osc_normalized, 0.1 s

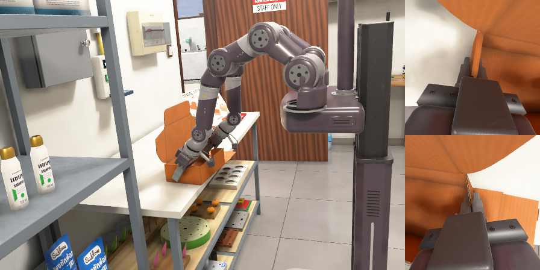R 536 -142 813, 68 16 -72, 23 -97 0, 7. L 551 107 807, 55 -7 -83, -12 -99 0, 14. Base. Camera -29 1336 1339, 34 -90 -27, -94 -33 -9

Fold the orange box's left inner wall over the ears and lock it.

[-0.001, -0.002, 0.004, 0.000, -0.004, 0.000, 0.90, 0.000, 0.000, 0.000, 0.000, 0.000, 0.000, 0.75, 0.000, 0.000, 0.000]
